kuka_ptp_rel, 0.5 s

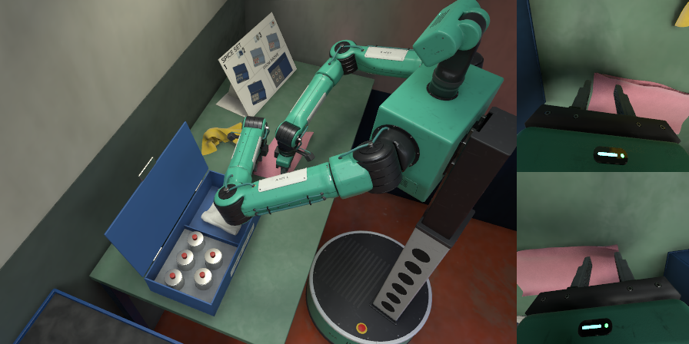R joints 76 -4 -108 89 -106 76 -102, 439 142 903, 2 -4 -100, -34 94 -5, 42. L joints 60 42 -82 101 -113 80 79, 545 190 901, -1 -4 -100, 34 -94 4, 42. Torso joints 762. Base. Camera -140 946 2135, 42 -46 -78, -75 -66 -1

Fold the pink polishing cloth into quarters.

R: PTP_REL {A1 -0.50, A2 -1.16, A3 -0.19, A4 -1.52, A5 0.06, A6 -0.02, A7 -0.31}
L: PTP_REL {A1 -0.42, A2 0.18, A3 0.08, A4 -0.04, A5 -0.01, A6 -0.69, A7 -0.22}
